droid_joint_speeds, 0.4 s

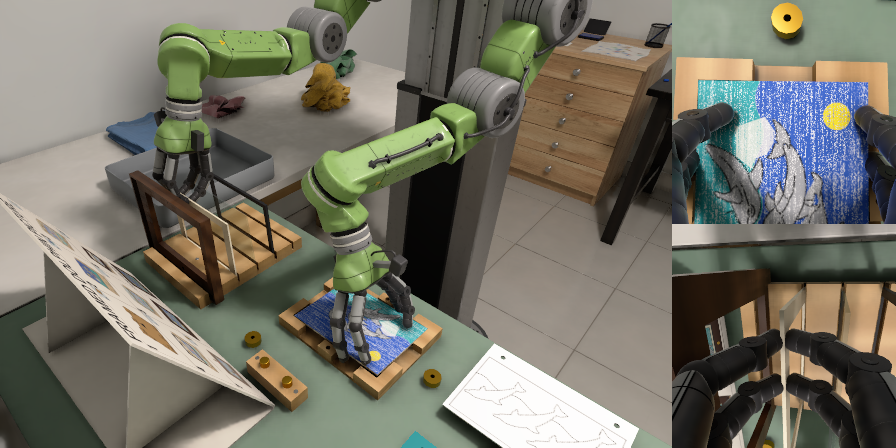R joints 0 -27 70 58 145 108 -34, 506 -197 138, 21 -1 -98, -98 0 -21, 0, tips 18 -6 147, 18 8 146, -18 8 146, -18 -7 146. L joints -14 -18 44 60 119 109 -21, 435 225 30, 4 44 -90, 100 -2 3, 86, tips 19 58 149, 18 -44 148, -18 -71 146, -18 69 146. Torso joints 805. Base. Camera 866 528 610, -60 -56 -58, -68 73 0

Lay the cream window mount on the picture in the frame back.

[0.00, 0.00, 0.00, 0.00, 0.00, 0.00, 0.00, 1.00, 0.000, 0.031, -0.027, 0.000, -0.042, -0.039, 0.000, -0.042, -0.039, 0.000, 0.042, -0.038, 0.02, 0.08, 0.00, -0.10, -0.01, 0.08, -0.07, 0.35, 0.000, 0.000, 0.000, 0.000, 0.000, 0.000, 0.000, 0.000, 0.000, 0.000, 0.000, 0.000, 0.000, 0.000, 0.000, 0.000]
